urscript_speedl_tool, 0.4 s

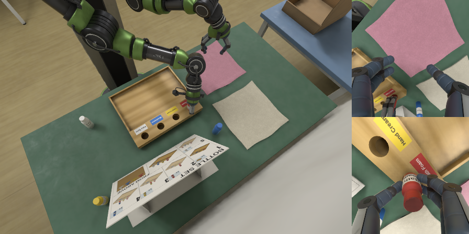R 78 782 388, 1 100 5, 2 -5 100, 22, tips 0 -20 144, 12 19 146, -12 19 146. L 184 678 628, 0 100 0, 98 0 -19, 60, tips 0 39 146, 12 -38 146, -12 -38 146. Base. Camera 844, 1 92 39, 100 -1 0

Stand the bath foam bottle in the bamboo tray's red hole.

speedl(in_tool([-0.002, 0.001, -0.011, 0.00, 0.00, 0.00]), a=5) # right
rq_move(199) # right
set_thumb([0.000, -0.048, 0.015]) # right
set_index([0.000, 0.044, 0.014]) # right
set_middle([0.000, 0.044, 0.015]) # right
speedl(in_tool([0.004, 0.002, -0.003, 0.00, 0.02, 0.00]), a=5) # left
rq_move(133) # left
set_thumb([0.000, 0.000, 0.000]) # left
set_index([0.000, 0.000, 0.000]) # left
set_middle([0.000, 0.000, 0.000]) # left
set_base([0.000, 0.000, 0.000])
